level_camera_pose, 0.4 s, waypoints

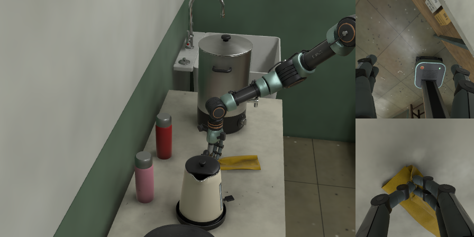R 154 1136 1556, 2 100 1, 56 -2 83, 0, tips 0 -7 145, 12 4 147, -12 4 147. L 472 1000 785, 0 100 0, -57 0 82, 126, tips 0 75 145, 12 -74 147, -12 -74 147. Camera 1161, 0 52 85, 100 0 0
R538784639502600501556498583000t500500500i500500500m500500500 L618750446500600500443500582126t500500500i500500500m500500500

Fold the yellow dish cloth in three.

R540781639501600501545498589000t500513494i500490495m500490495
